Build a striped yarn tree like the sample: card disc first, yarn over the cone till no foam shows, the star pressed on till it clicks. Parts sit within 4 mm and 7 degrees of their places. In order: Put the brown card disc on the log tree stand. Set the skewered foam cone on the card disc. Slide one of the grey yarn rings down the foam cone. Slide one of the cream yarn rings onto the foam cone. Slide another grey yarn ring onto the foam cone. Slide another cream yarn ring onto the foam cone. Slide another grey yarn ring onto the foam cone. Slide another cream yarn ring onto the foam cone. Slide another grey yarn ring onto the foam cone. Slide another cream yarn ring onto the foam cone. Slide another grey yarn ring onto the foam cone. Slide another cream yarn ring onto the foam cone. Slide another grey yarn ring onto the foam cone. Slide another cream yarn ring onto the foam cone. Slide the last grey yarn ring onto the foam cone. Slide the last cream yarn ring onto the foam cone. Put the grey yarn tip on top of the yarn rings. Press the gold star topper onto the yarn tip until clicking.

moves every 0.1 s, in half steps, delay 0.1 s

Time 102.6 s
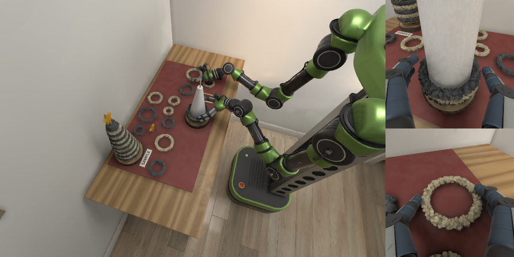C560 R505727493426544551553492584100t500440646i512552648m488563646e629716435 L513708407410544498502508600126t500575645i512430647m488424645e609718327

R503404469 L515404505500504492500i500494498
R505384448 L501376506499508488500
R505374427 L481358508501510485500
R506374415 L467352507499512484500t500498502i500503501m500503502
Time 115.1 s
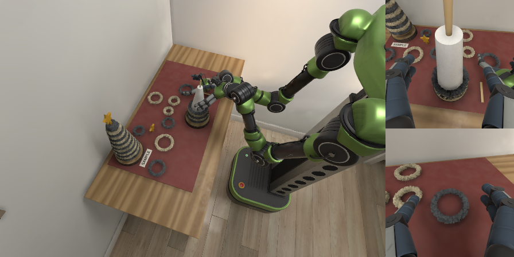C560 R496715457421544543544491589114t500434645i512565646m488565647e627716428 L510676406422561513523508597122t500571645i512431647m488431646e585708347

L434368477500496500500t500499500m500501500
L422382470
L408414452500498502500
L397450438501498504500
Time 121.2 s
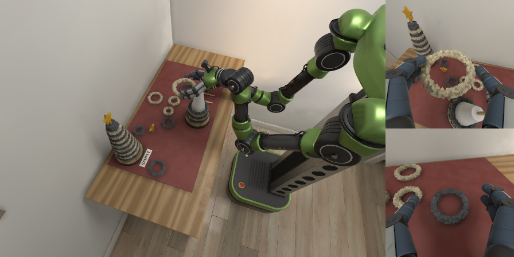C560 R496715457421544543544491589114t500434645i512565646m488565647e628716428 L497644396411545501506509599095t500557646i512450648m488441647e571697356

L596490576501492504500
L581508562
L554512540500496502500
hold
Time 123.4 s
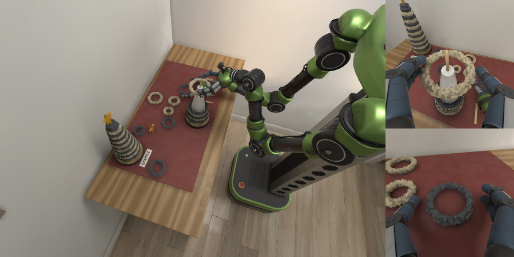C560 R493726458421544543544491589112t500435645i512564646m488565647e627716429 L511667408410543498502509600095t500557646i512450648m488441647e593710349

R496514501t500513500i500487500m500489499 L503644497
Rt500512500i500489500m500488500 L502628498
Rt500502500m500499500 L502608498
Rt500503501i500498501m500496501 L502584498
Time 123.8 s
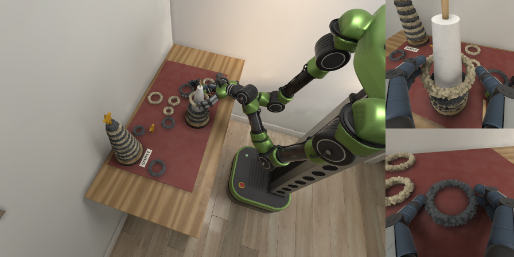C560 R493728459421544543544491589090t500446645i512550646m488556646e627716429 L511688408410543498502509600095t500557646i512450648m488441647e602715337

Rt500506501i500497501m500493501 L502560498t500494501m500509501
Rt500510501i500495501m500490501 L502536498t500498500m500503500
Rm500490501 L502520498t500501500i500499500m500499500
Rt500509500i500495500m500488501 Lt500502500i500497500m500498500
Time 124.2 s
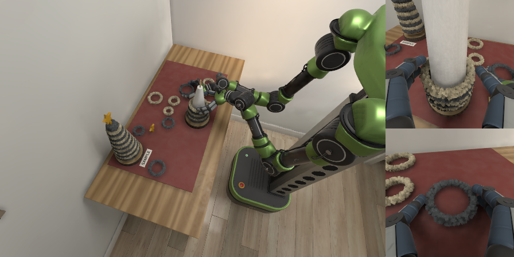C560 R493728459421544543544491589086t500448646i512546647m488557646e627716429 L511696408410543498502508600096t500558646i512450648m488439646e605716333

Rm500487501 Lt500504500i500496500m500497500
L504500499t500504500i500495500m500496500
L506494499t500510500i500486500m500492500
L512472499500500498500i500487499m500495500
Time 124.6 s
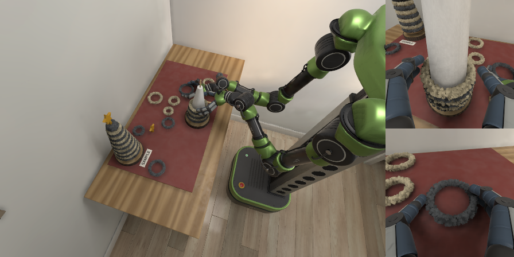C560 R493728459421544543544491589085t500448645i512543647m488557646e627716429 L511696407410543498502508600108t500563646i512443648m488434646e605717332

R502494500 L516442501i500490499
R503472497 L502406502501498496500i500495499
R503442495 L484380501501496494500
R505404487 L461366498500494490500
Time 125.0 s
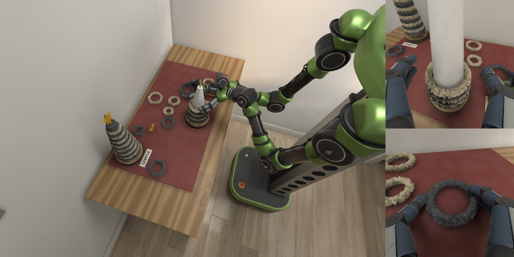C560 R493725458421544543544491589085t500448645i512543647m488557646e627716429 L512685408411545498501508600121t500570646i512433647m488431646e601715339

R509380478 L443362494500494490500t500496500i500503499m500505500
R512364469500502498500 L432364486499496488500t500495500m500506500
R514358462498504498500 L424370478500496490500i500504500m500505500
R517358457 L414384461500496490500t500496500i500505500m500504500
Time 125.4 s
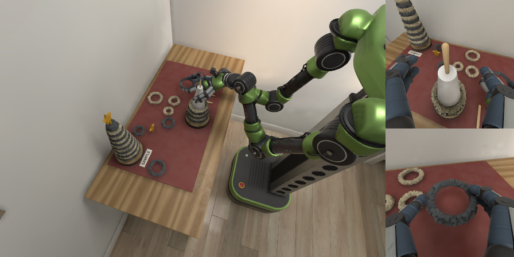C560 R494706455422544543544491589084t500449645i512543647m488557646e623715429 L502665407414550495499508600112t500565646i512436647m488437647e584705354

R519358455498504498500 L408404442500496492500t500499500i500501500m500501500
R519358455500504498500 L407446418501498494500t500496501i500504501m500504501
R517356453500504498500 L413488398t500498500i500502500m500502500
R518358451500504498500 L424532385t500498500m500503500
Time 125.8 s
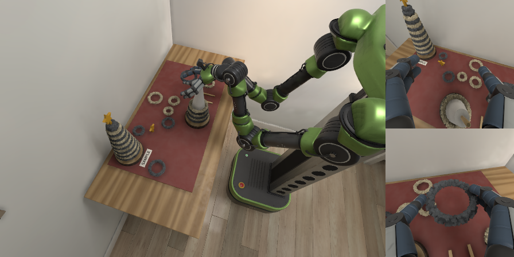C560 R497685448423546545546491588084t500449645i512543647m488557646e614712429 L488654396416554494498509600105t500562646i512439647m488440647e570697355

R518358449500504498500 L438560382500502502500t500495501i500504501m500504501
R521362444500504498500 L451580384499502504500t500499500i500501500m500501500
R522366440500506500500 L457590386499502506500t500501500i500499500m500498500
R524372429 L462596390499502506500t500502499i500498499
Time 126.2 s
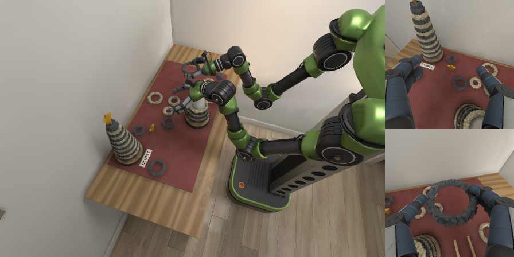C560 R499663440424546546548491587084t500449645i512543647m488557646e601706427 L479665379415552495499509600101t500560646i512441647m488442647e572704341

R525380417500506500500 L464600391499502506500
R528394404 L465604393499502506500
R534412390500506502500 L467604395499502506500
R538438379 L467606395499502506500
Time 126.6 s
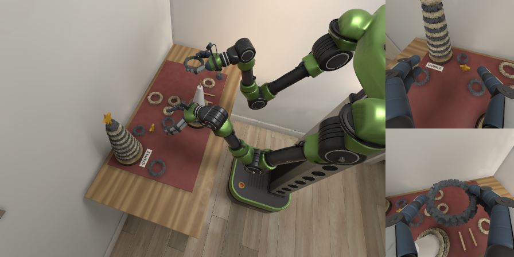C560 R503647427425546548550491586084t500449645i512543647m488557646e589698418 L473681362413550496500509600104t500561646i512440647m488440647e581711328

R541464375501506504500 L468606397499502506500
R539490385503504503500 L468606397499502506500
R533510407503504503500 L466606397499502506500
R524514440 L466606399499502506500
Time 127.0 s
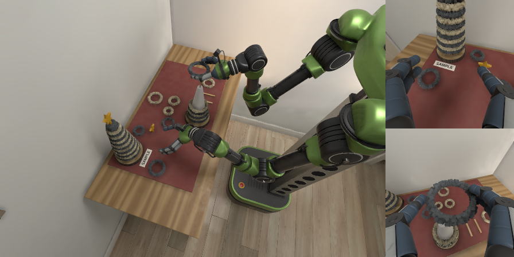C560 R509643408426544550552491585084t500449645i512543647m488557646e590697405 L468697346412547497501509600104t500561646i512440647m488440647e590715321

L469604402499502506500
L473590414
L479574429499502504500
L486548452
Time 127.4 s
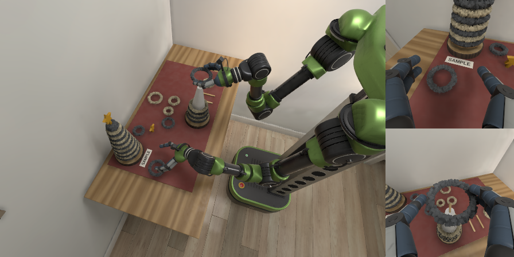C560 R511644405426544551553491584084t500449645i512543647m488557646e592698403 L463712332411545498502510599104t500561646i512440647m488440647e594716317

hold
hold
hold
hold
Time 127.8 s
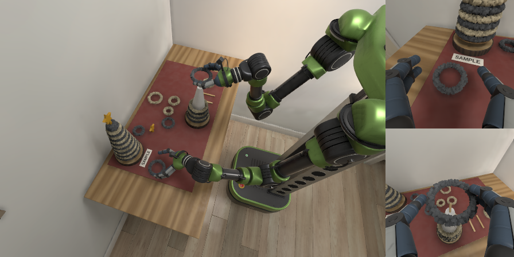C560 R510644405426544551553491584084t500449645i512543647m488557646e592698403 L462715329410544498503510599104t500561646i512440647m488440647e594716316

hold
hold
hold
R503498503 L503496503
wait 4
R502524500
R501554496500500502500
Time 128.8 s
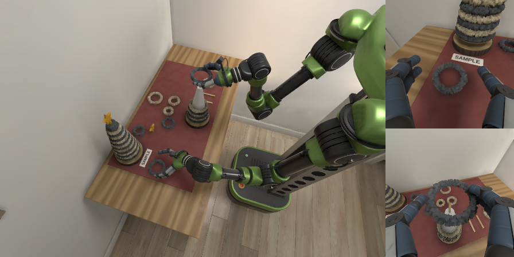C560 R510644405426544551553491584084t500449645i512543647m488557646e593698403 L462715329410544498503510599104t500561646i512440647m488440647e594716316

R501592496
R502616498
R502634500
R502642502
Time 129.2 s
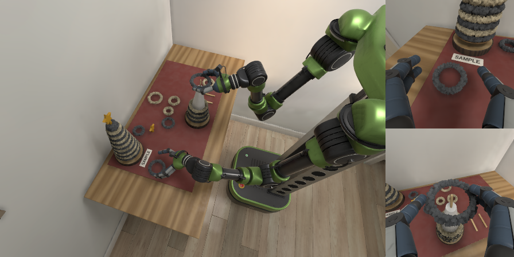C560 R510658404426543551553491584084t500449645i512543647m488557646e605707407 L462715329410544498503510599104t500561646i512440647m488440647e594716316

R504640501 L502498502
R504634501
R504618501
R504600501
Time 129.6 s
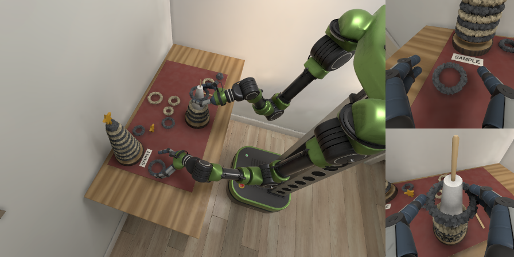C560 R510679404426543551553491584084t500449645i512543647m488557646e620714413 L462715329410544498503510599104t500561646i512440647m488440647e594716316

R502576502
R502554502t500506500m500490501
R502532502t500502500m500496500
R502516502t500499500i500501500m500501500
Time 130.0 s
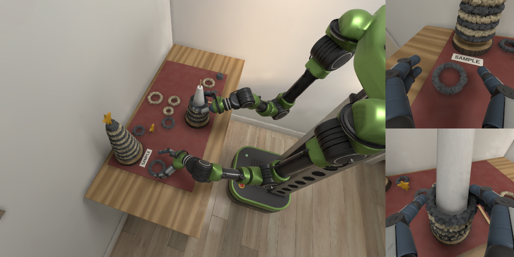C560 R510690404426543551553491584085t500448645i512543647m488557646e626716415 L462715329410544498503510599104t500561646i512440647m488440647e594716316

Rt500498500i500503500m500502500
R502502502t500497500i500504500m500503500
Rt500496500i500505500m500504500
Rt500488500i500518500m500511500
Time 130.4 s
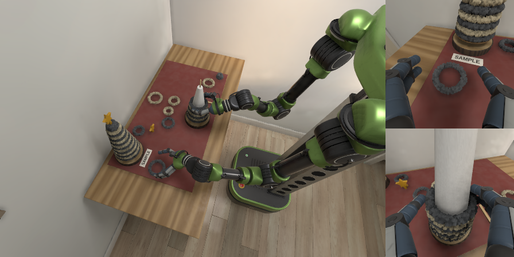C560 R510692404426543551553491584090t500446645i512546647m488560646e628716416 L462715329410544498503510599104t500561646i512440647m488440647e594716317

Rt500488500i500519499m500509500
Ri500515499m500504500
Rm500497500
Rt500499500
